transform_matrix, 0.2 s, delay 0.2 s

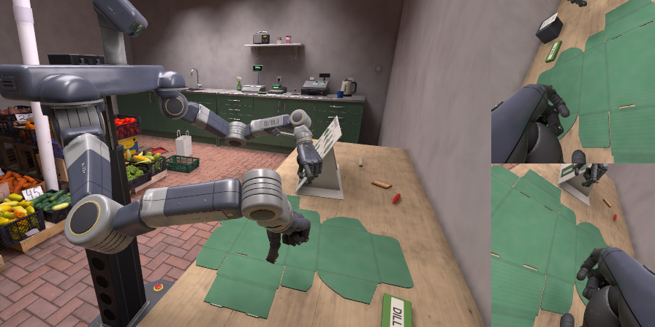R 597 -195 110, 2 7 -100, 26 96 7, 31, tips 16 15 107, 16 78 108, 6 44 75, -10 40 66, -22 39 59. L 601 203 110, 3 -6 -100, -44 90 -7, 31, tips 16 -15 107, 16 -78 108, 6 -44 74, -10 -40 66, -21 -39 59. Base. Camera 672 -700 503, -29 89 -34, 95 31 1
right matrix: -0.967 0.256 0.018 0.597 0.257 0.964 0.073 -0.195 0.001 0.075 -0.997 0.110; gripper: 0.031; thumb: 0.016 0.015 0.107; index: 0.016 0.078 0.108; middle: 0.006 0.044 0.075; ring: -0.010 0.040 0.066; little: -0.022 0.039 0.059
left matrix: -0.898 -0.440 0.030 0.601 -0.441 0.895 -0.062 0.203 0.000 -0.069 -0.998 0.110; gripper: 0.031; thumb: 0.016 -0.015 0.107; index: 0.016 -0.078 0.108; middle: 0.006 -0.044 0.074; ring: -0.010 -0.040 0.066; little: -0.021 -0.039 0.059
base: 0.000 0.000 0.000

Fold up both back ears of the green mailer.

right matrix: -0.967 0.256 0.018 0.612 0.256 0.964 0.072 -0.186 0.001 0.075 -0.997 0.069; thumb: 0.016 0.016 0.108; middle: 0.006 0.043 0.075; ring: -0.009 0.040 0.066; little: -0.021 0.039 0.059
left matrix: -0.898 -0.440 0.030 0.616 -0.441 0.895 -0.063 0.197 0.001 -0.069 -0.998 0.070; little: -0.021 -0.039 0.060
